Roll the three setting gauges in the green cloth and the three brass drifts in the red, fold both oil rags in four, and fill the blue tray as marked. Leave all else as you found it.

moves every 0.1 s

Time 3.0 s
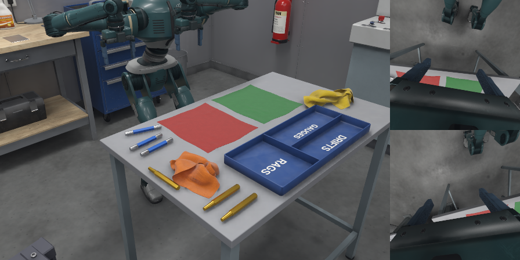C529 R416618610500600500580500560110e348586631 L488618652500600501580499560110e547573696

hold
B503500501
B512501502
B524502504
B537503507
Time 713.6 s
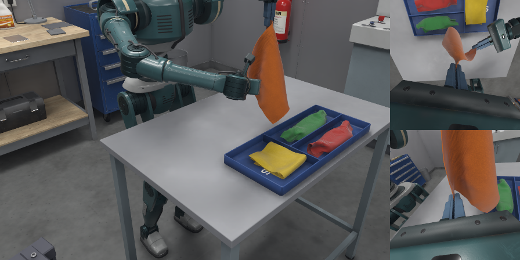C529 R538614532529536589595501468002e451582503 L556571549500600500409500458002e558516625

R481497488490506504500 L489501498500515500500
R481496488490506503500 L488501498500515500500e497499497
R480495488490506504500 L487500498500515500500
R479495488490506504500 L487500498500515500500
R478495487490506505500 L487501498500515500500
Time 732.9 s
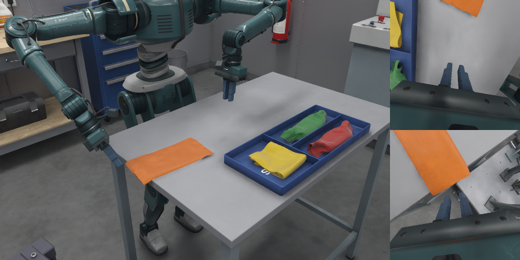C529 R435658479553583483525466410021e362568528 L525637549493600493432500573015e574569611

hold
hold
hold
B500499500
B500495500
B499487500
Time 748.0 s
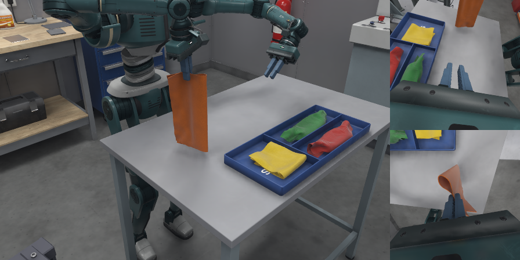C529 R490597504509599511446515417003e411537491 L562621565446567450432500573015e567576663

hold
hold
hold
hold
R500500500
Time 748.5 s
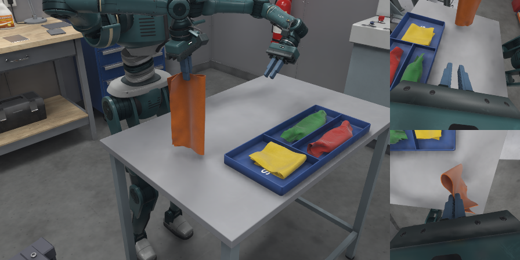C529 R490597504510599512445515418003e411537491 L562621565446567450432500573015e567576663

R501499501500498500500 L501500500
R506496502499493500500 L503500501499500501500
R511494503498488500500 L505500502498500501500
R514493504498486500500 L506500502498500502500
R514493504497485501500 L506500502498500502500
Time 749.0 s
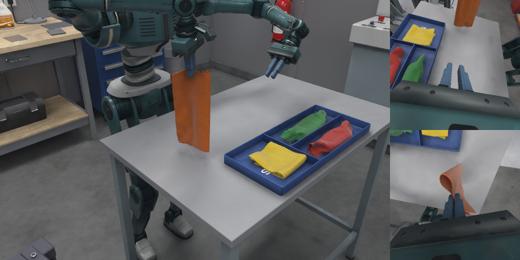C529 R494595505508599511458513410003e416537491 L564621566445565448432500573015e567576663

R513493503497485501500 L506500501
R513493503497486501500 L506500501499500501500
R513494503497486501500 L505500501498500502500
R513495503497485501500e517494506 L504500501498500502500
R513496502497485501500 L505501502499500502500
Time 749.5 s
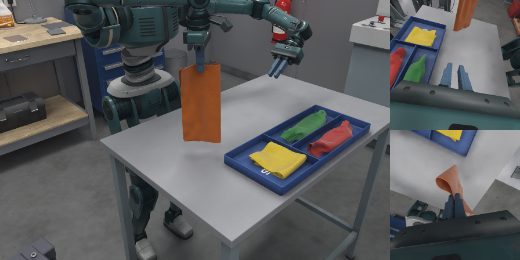C529 R500592507503600507482507402003e425535493 L566621566443562447432500573015e567577663

R513496501497486501500 L505500501499500502500
R514497501497486501500 L505500501498500502500
R514498501497485501500 L505500501
R514498501497485500500 L505500501498500501500
R514499501497485500500 L505500501
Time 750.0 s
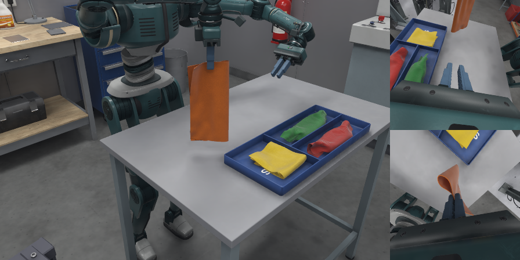C529 R507590508500600502509502400003e434534496 L569621567441559445432500573015e567578663

R514500500498485500500 L504500501499500502500
R515500500500485500500 L504500501
R516500499500486500500 L505500501499500501500
R516500499500486500500 L505500501
R516500499500485500500 L505500502499500501500
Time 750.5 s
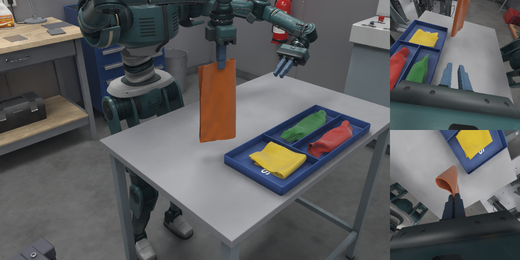C529 R515590508500600501534501406003e442536499 L571621568440557444432500573015e567579662

R516500498500485499500 L505500502
R516500497500486499500 L504500501499500501500
R515500497500487500500 L503500501
R514500497500488500500 L504500501
R513500497500489500500 L504500501500500501500
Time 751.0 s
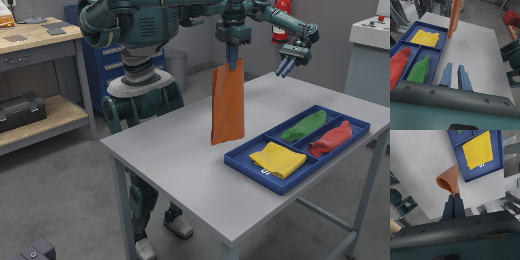C529 R523590507500600501556501417003e449539502 L574621568439555443432500573015e567579662

R511500497500491499500
R509500498500492500500 L502500501499500501500
R507500499499494500500
R505500499499495500500
R504500499500497499500 L501500500
